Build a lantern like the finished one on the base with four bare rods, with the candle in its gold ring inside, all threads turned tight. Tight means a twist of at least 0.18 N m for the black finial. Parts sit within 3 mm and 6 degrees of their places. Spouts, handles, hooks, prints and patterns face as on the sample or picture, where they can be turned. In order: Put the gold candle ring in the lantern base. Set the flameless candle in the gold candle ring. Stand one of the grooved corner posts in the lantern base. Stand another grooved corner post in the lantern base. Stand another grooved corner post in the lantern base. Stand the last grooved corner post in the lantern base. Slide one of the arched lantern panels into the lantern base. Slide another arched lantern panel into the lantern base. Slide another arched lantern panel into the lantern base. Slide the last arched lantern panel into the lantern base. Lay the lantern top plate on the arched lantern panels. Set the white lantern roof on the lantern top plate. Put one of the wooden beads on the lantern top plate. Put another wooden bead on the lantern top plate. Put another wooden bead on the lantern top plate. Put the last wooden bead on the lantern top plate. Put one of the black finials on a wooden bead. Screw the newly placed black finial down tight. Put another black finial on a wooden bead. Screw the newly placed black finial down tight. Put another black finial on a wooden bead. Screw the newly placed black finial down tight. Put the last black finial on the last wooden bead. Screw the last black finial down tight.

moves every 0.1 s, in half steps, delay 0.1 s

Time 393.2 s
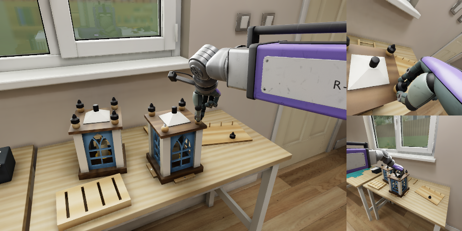C526 R521581413493600503542500591016t513531621i524562623m506562622r492529564l483531557e529528365

R500498500
hold
Rt510527488
hold
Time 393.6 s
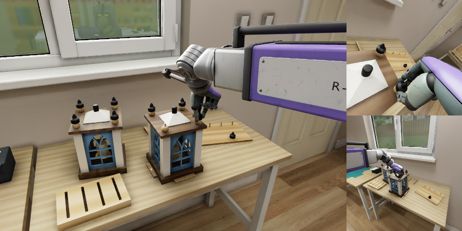C526 R521581413494600505555500584016t513531622i524562623m506562622r492529564l483531557e527528366

R502498500500508500500
R502498500500522502500
R500498500500532502500
R500498500500534502500
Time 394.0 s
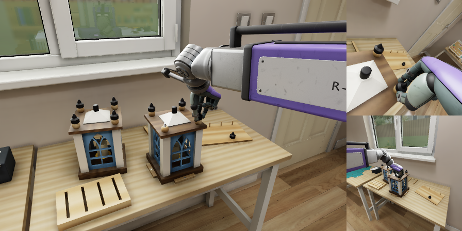C526 R521581413494600505562500578016t513531622i524562623m506562622r492529564l483531557e526528367

R500498500502534500500
R500498500502534500500t511527488
R500498500500526500500
R502498500500514500500
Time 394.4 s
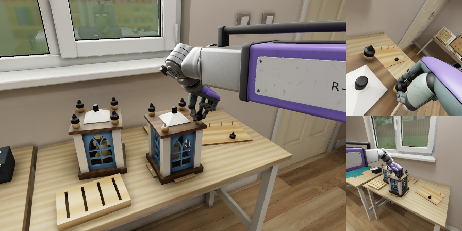C526 R521581413495600507578500563016t513531622i524562623m506562622r492529564l483531557e520528370

hold
hold
R500498500500516502500
R500498500500530502500
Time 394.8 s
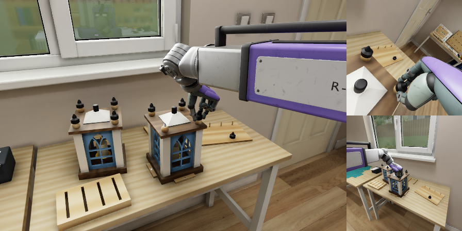C526 R521581413495600507580500560016t513531622i525562623m506562622r492529564l483531557e519528371

R500498500500536500500t512528488i496485496
R500500500500534500500
R500500500500522500500
hold
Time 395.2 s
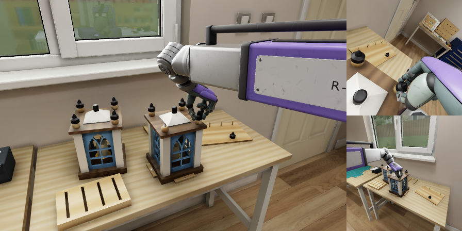C526 R521581413496600508592500540016t513531622i523562623m506562622r492529564l483531557e514528376

R502498500500504500500
hold
hold
R502500498502514500500
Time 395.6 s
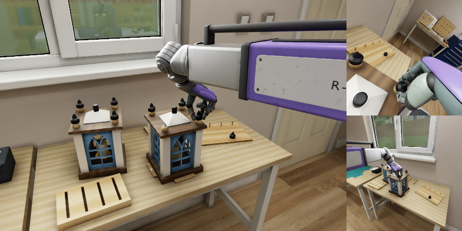C526 R521581413497600508592500539016t513531622i523562623m506562622r492529564l483531557e514528376

R502500498502526500500t513528487m499488495
R502500500500522500500
hold
R502500500500504500500
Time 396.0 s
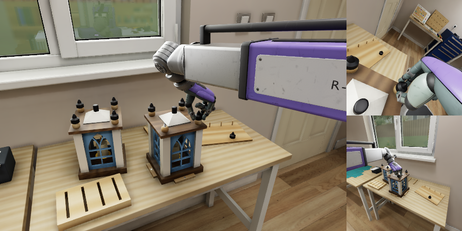C526 R521581413497600508596500528016t513531622i523562623m506562622r492529564l483531557e512528378

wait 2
R502498500t507515495i499492498m500494498r500500499
Rt500499500i500499500m501500500r501500500l501500500
Ri500501500m500501500r499500500l499500500
Rr499500500l499500500
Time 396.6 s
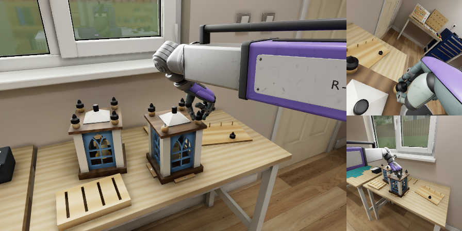C526 R521581413498600508596500527019t512529622i524563623m506563623r493529564l483531556e512528379

Rt501500500i499501500m499501500l500500501
R502494498i499501500l501500500
R502482498t502496500i500505500m500505500l501500501
R502468502t502493500i500512500m501509500r500500505l500500505
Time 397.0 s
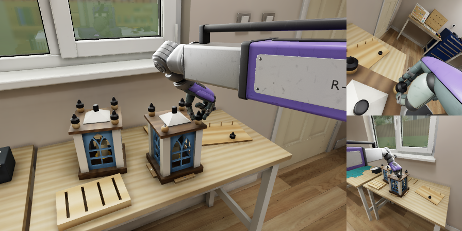C526 R521579413498600508596500527024t513527622i523566623m505565623r492529565l483531557e512527378

R506450510500492500500t502491500i501513499m501511500r500501510l500500509
R512442524500482500500t501494500i501507499l500499508
R524466550498464500500t500498500i500501499m500503500r500502506l500501507
R532498576498448500500i500499500r500501503
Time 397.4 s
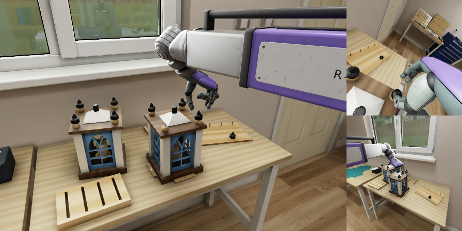C526 R522571416497600508594500534042t515519622i524577623m506575623r492530574l482531565e513521379

R538522586498438498500i500499500r499501503l500502504
R538530580500436498500
R536532568502436500500
R534534562502436500500
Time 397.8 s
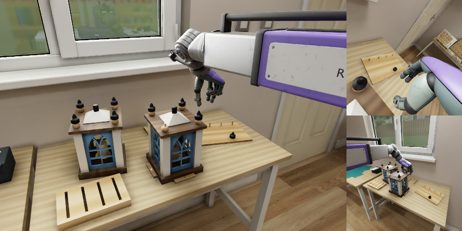C526 R529576434495600504569500573041t515519622i524576623m506575623r491531578l482533569e528524387

R534536558500434500500l500500501
R534536556500436498500
R536538552502436498500
R538538548502436500500
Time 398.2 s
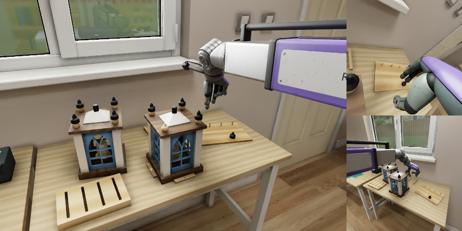C526 R534582444496600501536501593041t515519622i524576623m506575623r491531578l482532570e539528392

R538540546502436500500
R538542544500436500500
R540544540502436500500
R542544538502436500500
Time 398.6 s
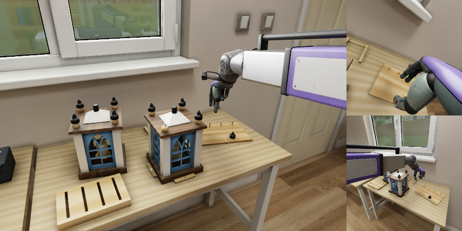C526 R542592454496600499487501599041t515519622i524576623m506575623r491531578l482532570e558537403

R544546534502436498500
R546548532502436498500
R548552528502436500500
R550552526502438500500
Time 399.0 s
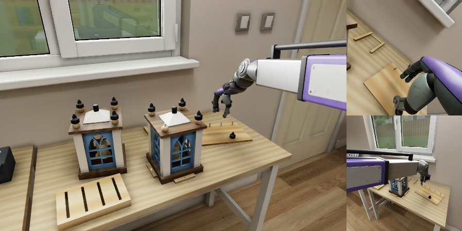C526 R551601460498600499446500584041t515519622i524576623m506575623r491531578l482532570e574546415

R552558524502436498500
R554562520502436498500
R556564516502440500500
R556566512502444500500
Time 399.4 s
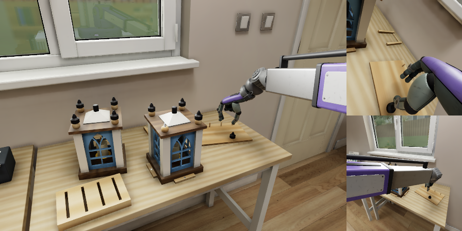C526 R562614465499600499416500555041t515519622i524576623m506575623r491531578l482532570e588557429

R542556510500458498500
R526542506500472498500
R514522502500486500500
R506508498500494500500
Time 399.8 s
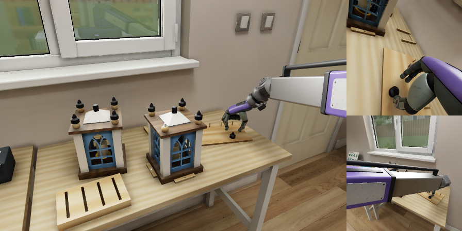C526 R568623466500600500406500535041t515519622i524576623m506575623r491531578l482532570e595565436

hold
hold
hold
hold
R500518500t500502500i500499500m500499500
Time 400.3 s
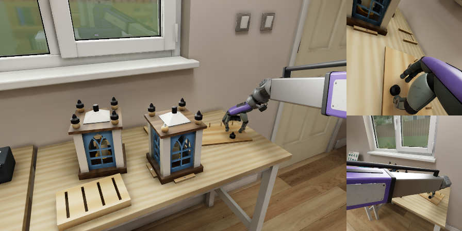C526 R568623466500600500406500534041t515519622i524576623m506575623r491531578l482532570e595565436

R500536500t500505500i500496500m500495500
R500540498
R500528498t500505500i500496500m500495500
Rt500504500i500496500m500495500
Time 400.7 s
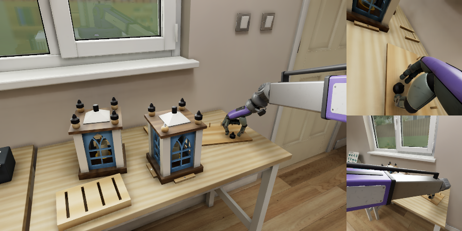C526 R568630466500600499406500534033t515524622i524572623m506571623r491531578l482532570e595571437

Rt500504500i500496500m500496500
Rt500504500i500496500m500495500
Rt500505500i500496500m500495500
Rt500505500i500496500m500495500
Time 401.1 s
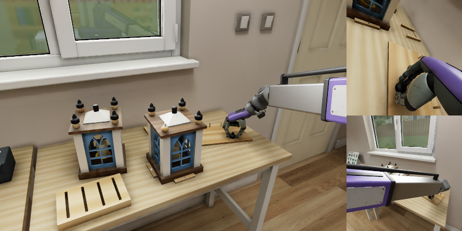C526 R568631466500600500406500534023t515528622i524567623m506565623r491531578l482532570e595572437

Rt500500499i500496500m501500500
Rm500501500
Rt501508498m500496499r500500499
Rt502515496i499497499m499493498r501499496l501499497
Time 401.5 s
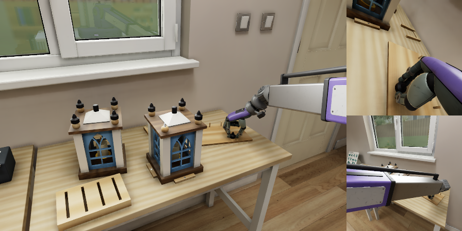C526 R568631466500600500406500534022t515528622i524564623m506565623r491531578l482532570e595572437

Rt501510498i499498499m500496498l502499496
Rt501509498i499496499m500495498r500499496
Rt500510497i499495499m500494498r500499496l502500496
Rt500511497m500493498r500499496l501499496
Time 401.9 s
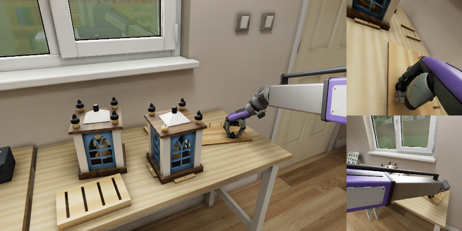C526 R568631466500600500406500534019t515530622i523565623m506564623r492530574l483531566e595572437

Rr500499496l501499496
Rr500499496l501499496
Ri500495499r500499496
Rr500499496l500500498
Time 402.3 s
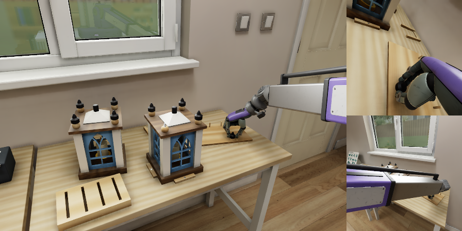C526 R568631466500600500406500534019t515530622i523565623m507564623r492529569l484530560e595572437

R502484498r500499496l500500498
R500464498
R494440494500496500500
R484422486500492500500r500501498l500501499
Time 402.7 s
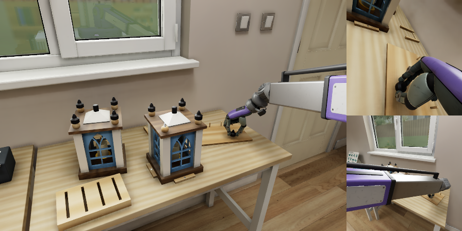C526 R567625466500600500406500534019t515530622i524564623m507564623r492528566l483530557e595567436

R470412470502486500500
R456408458502482500500
R444412448500480500500t501512496m499493497r500501497
R436416444500478500500t501513496i499494499m499492497
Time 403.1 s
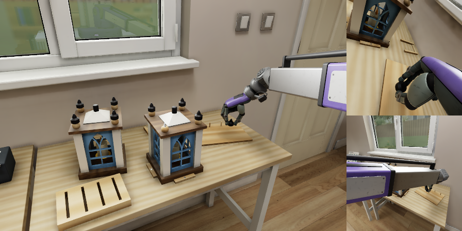C526 R559608459500600501403500523019t515530622i524564623m506564623r492529565l483531556e588551431

R434422440500476500500t501515495i499493498m499491496
R432428438500474502500
R430430436500474502500t501516495
R430434436500476502500m500492497
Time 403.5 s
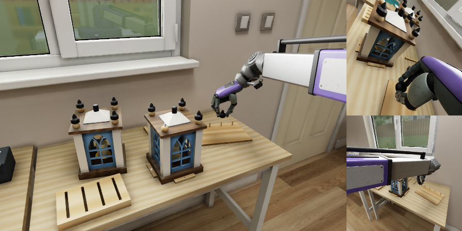C526 R546593447500600501400500506018t515530622i524564622m506563623r492529564l483531556e577539424

R426436434500476500500
R426440432500478500500
R424444432500480500500
R424446432500482502500
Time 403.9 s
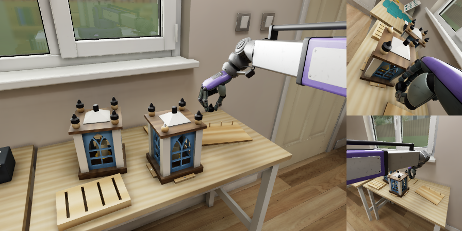C526 R531581434500600502400501491018t515531622i524564622m506563623r492529564l483531556e564528415

R422448430498488502500
R422450430498494502500
R420456428
R420462426
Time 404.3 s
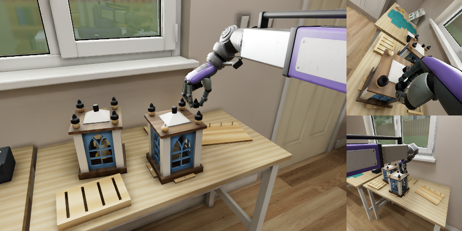C526 R515572420500600502401500485018t515531622i524564622m506563623r492529564l483531556e550520403

R418470424
R418480424
R424502432
R438526442
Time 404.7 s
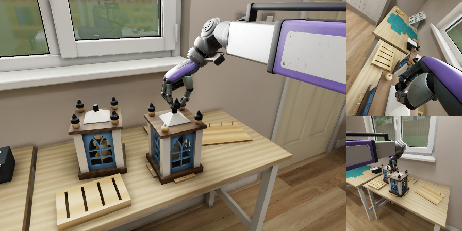C526 R500568407500600502401500485018t515531622i524564622m506563623r492529564l483531556e540517393

R464540466
R484540484
R498524498
hold
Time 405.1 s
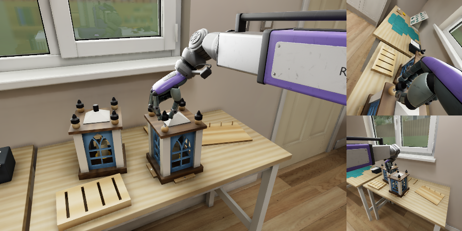C526 R493575401500600501401500485018t515531622i524564622m506563623r492529564l483531556e533523386

R504500500
hold
hold
hold
R502498498l501500503
hold
hold
Rl501500503
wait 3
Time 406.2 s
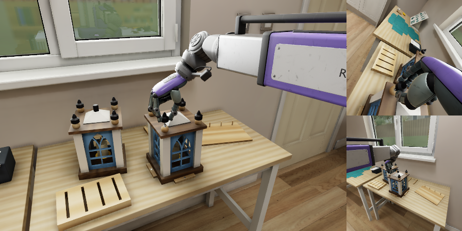C526 R493576401499600501401500485018t515531622i524564622m506563623r493529564l483531558e533524386

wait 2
R502502500
R504508500
R504510500
R502508500
R502504498
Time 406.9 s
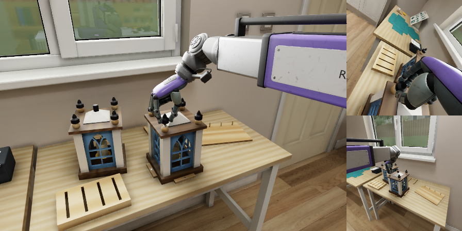C526 R494578401499600501401500485018t515531622i524564622m506563623r493529564l483531558e533525387

R502500498500498500500
hold
R502498500
hold
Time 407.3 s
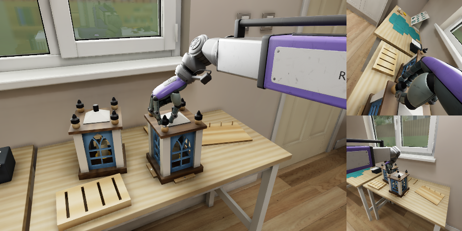C526 R493578401499600501401500484018t515531622i524564622m506563623r493529564l483531558e533526387

hold
R502504500
R502508500
hold
hold
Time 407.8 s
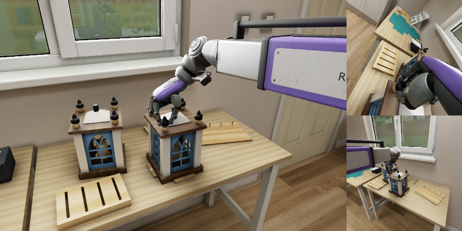C526 R493579401499600501401500484018t515531622i524564622m506563623r493529564l483531558e533527387

R502500500500512500500
R502500498500526500500
R502500498500546500500
R502500498502564500500
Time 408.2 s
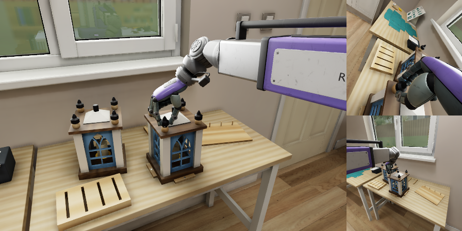C526 R493579401500600501400500501018t515531622i524564622m506564623r493529564l483531558e534527382

R502500498502590500500
R502500498500610500500
R502500498500616500500
R502500498502616500500
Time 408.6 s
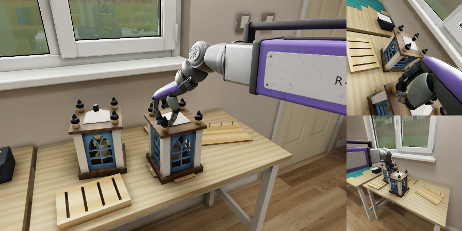C526 R494579401501600500423501564018t514531622i524564622m506564623r493529564l483531558e531526366

R500500498502616500500
R500500498502618500500
R500500500502620498500
R500500500502624498500
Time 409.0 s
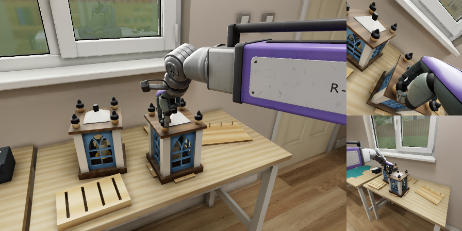C526 R493579401501600499491501600018t514531622i524564622m506564623r493529564l483531558e517526356

R500500500502626498500
R502500500502626498500
R502500500500626498500
R502500500498624498500
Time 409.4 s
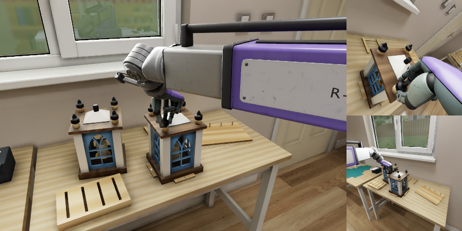C526 R493579401500600500568500573018t514531622i524564622m506564623r493529564l483531558e496527362

R502500502498626498500
R502500502498624498500
R502500500498592498500
R502500500498546498500
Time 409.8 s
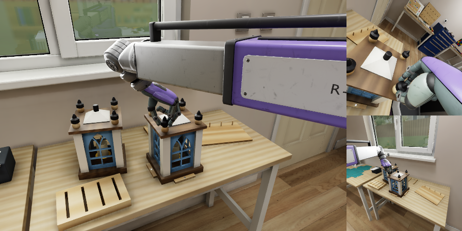C526 R493579401500600499600500503018t514531622i524564622m506564623r493529564l483531558e484527380

hold
hold
R502500498500498500500t502514496i499494499m500492497r500500499l500500502
Rt501506499i500497500m500496499l500500501
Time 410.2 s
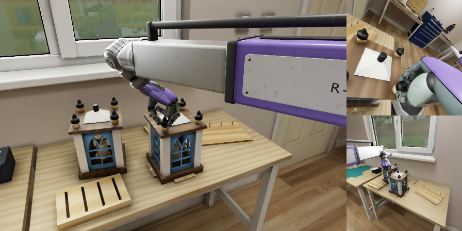C526 R493579401500600499600500498018t514531622i524564623m506564623r493529564l483531558e484527381

R502500498502494500500t500499500i500500499m500501500r499500500l501500500
R502500498504488500500i500501500r499500500l501500499
R502500498504470500500m500501500r500500499
R504498498504450502500t500500499i500501500m500501500r500500499
